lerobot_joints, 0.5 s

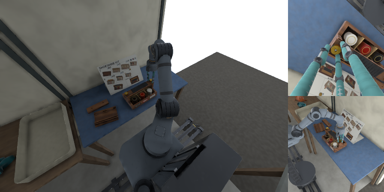R joints 57 -28 42 79 -18 68 -124, 529 -341 159, 0 0 -100, -97 23 0, 40. Torso joints 781. Base. Camera 1 125 807, 50 -36 -79, -58 -81 0
{"j1.pos": 57.1, "j2.pos": -28.4, "j3.pos": 42.4, "j4.pos": 79.3, "j5.pos": -18.5, "j6.pos": 68.2, "j7.pos": -124.3, "grip.pos": 31, "t1.pos": 780.9, "forward.pos": 0.0, "left.pos": 0.0, "turn_left.pos": 0.0}

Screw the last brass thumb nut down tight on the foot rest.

{"j1.pos": 58.1, "j2.pos": -29.4, "j3.pos": 42.6, "j4.pos": 78.9, "j5.pos": -18.5, "j6.pos": 68.7, "j7.pos": -145.5, "grip.pos": 18, "t1.pos": 780.9, "forward.pos": 0.0, "left.pos": 0.0, "turn_left.pos": 0.0}
